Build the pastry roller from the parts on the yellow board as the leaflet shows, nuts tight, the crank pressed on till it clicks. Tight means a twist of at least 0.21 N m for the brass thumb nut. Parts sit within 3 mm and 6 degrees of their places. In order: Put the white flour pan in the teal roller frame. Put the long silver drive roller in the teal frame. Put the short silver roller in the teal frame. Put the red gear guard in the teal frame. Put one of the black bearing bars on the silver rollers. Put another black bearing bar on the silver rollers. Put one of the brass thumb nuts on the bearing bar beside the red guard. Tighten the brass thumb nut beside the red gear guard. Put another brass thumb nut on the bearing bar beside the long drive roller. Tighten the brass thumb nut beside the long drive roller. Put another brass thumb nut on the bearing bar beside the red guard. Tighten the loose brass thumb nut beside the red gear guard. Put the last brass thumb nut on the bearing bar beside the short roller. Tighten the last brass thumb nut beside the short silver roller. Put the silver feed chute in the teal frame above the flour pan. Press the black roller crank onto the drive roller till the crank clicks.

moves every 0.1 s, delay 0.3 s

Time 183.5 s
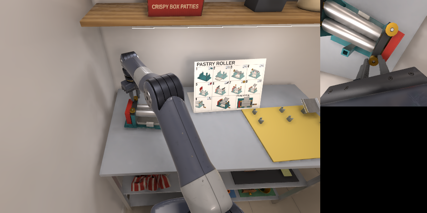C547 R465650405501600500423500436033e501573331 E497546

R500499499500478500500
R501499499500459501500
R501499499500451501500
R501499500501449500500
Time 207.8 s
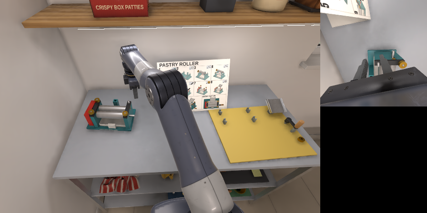C547 R466641404500600500521500402036e504568328 E497546

hold
hold
hold
R503498499
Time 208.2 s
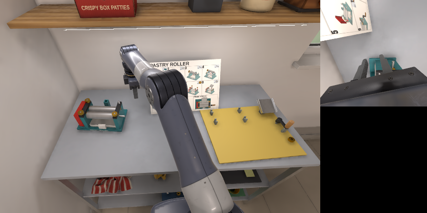C547 R466641404500600500521500402036e502568328 E497546

R509496497500498500500
R519493495500495500500
R534492492500493500500
R546495489500492500510
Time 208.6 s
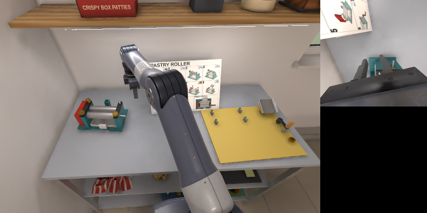C547 R467640404500600500521500402036e503567328 E497546

R551497487500491500500
R553499487500490500500
R553501487500490500500
R553502487500490500500
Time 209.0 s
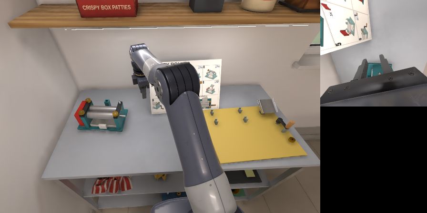C547 R480638401500600500530499405040e510559324 E497546

R554503486500489500500
R554504486500489500500
R553504487500490500500
R553504487500490499500
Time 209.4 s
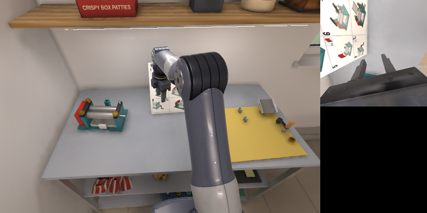C547 R506639394500600500546500411046e524548317 E497546

R554505487500489499500
R553505487500489500500
R553505487500490500500
R553506487500490499500
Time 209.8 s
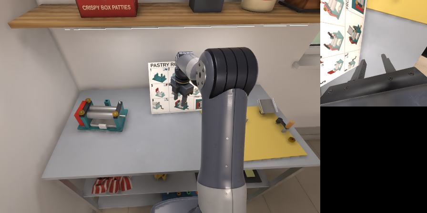C547 R529642389500600500560500420046e534544313 E497546

R552506487500489499500
R553506487500489499500
R553507487500489500500
R552508487500489500500
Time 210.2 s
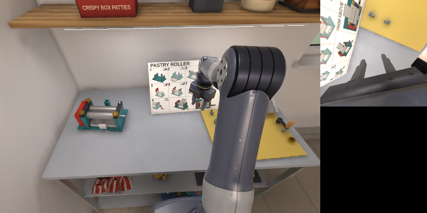C547 R552644383499600499572500431046e543543310 E497546

R552507487500489499500
R552507487500489499500
R552508487500489500500
R553508487500489500500
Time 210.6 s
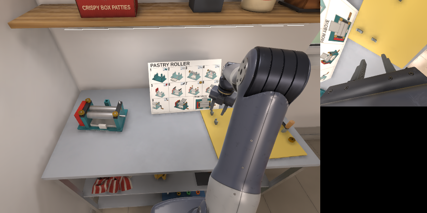C547 R575648377499600500583501444046e553545310 E497546

R552508487500489499500
R552509487500489499500
R552509487500489499500
R552509487500490499500
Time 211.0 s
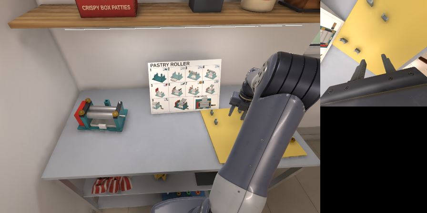C547 R598651372499600499591501459046e565549310 E497546

R552510487500490500500
R551510487500489500500
R551510487501490499500
R551511487501490499500
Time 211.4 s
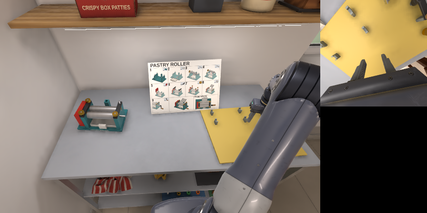C547 R621656366499600499597501475046e577556310 E497546

R551512487500490499500
R550513488500490499500
R548514488500490499500
R545515489500491500500
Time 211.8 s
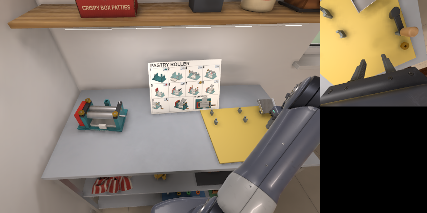C547 R644661361499600500600501491046e590566310 E497546

R532514492500493500500
R519513495500495499500
R508507497500497499500
hold
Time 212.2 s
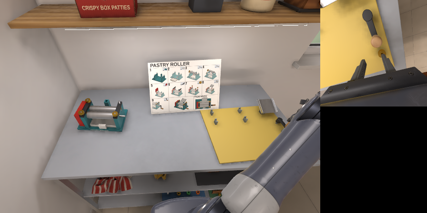C547 R664667356498600499600502505046e601582309 E497546

hold
R499499500
hold
R499500500
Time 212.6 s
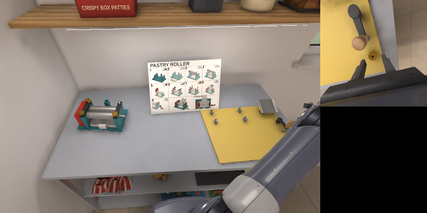C547 R668670355499600499600501509046e603584309 E497546

R498506501
R498512502501499499500
R498514501
R498512500
R499507500
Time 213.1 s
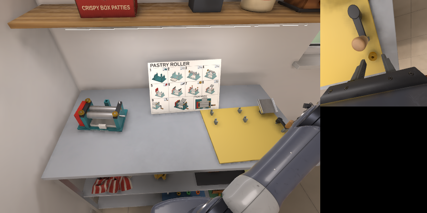C547 R667672356499600499600501509046e603585309 E497546

hold
hold
R500499499500500500460
R500499499500500500460
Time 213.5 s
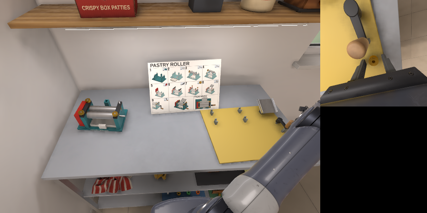C547 R667677356500600500600500510046e603587310 E497546

R499499499500500500460
R499499499500500500467
hold
hold
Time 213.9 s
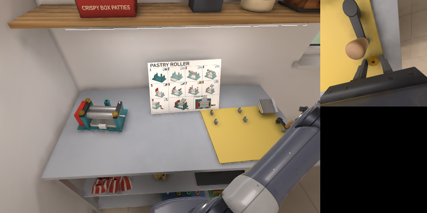C547 R667677356500600500600500510028e603587310 E497546

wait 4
R497499500
hold
hold
hold
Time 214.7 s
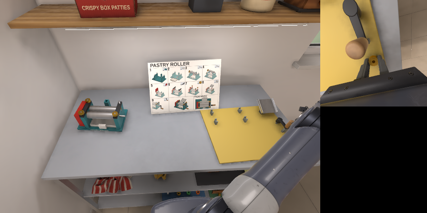C547 R667677356500600500600500510025e603587310 E497546

R499491500
R496481500500498500500
R484475502500495500500
R470474505500492500500
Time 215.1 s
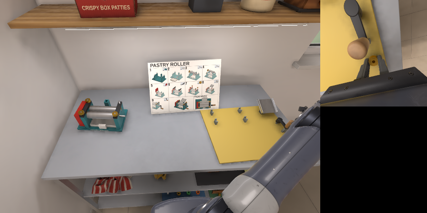C547 R667677356500600500600500510025e603586310 E497546

R458475507500490500500
R451479508500489500500
R447482509500489500500
R446484509500489500500
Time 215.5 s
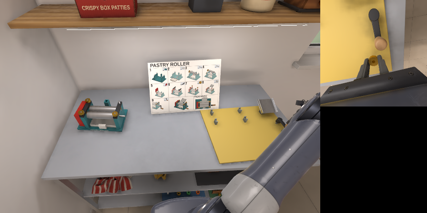C547 R655665358500600500598500521025e595572309 E497546

R446486509500489500500
R447487509500489501500
R447488510500489501500
R447489509500489500500
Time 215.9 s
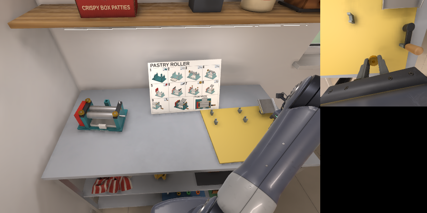C547 R632659362501600500593499537025e581558309 E497546

R445490510500488500500
R446490509499488501500
R446491510500488501500
R447491509500488500500
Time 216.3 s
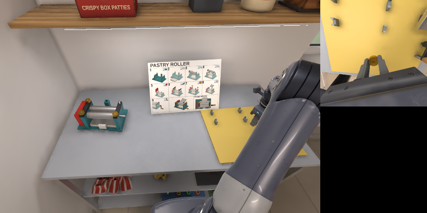C547 R609654367501600500585499553025e568549308 E497546

R447491509500488500500
R446492510500488501500
R445493510500488501500
R446493509500488500500
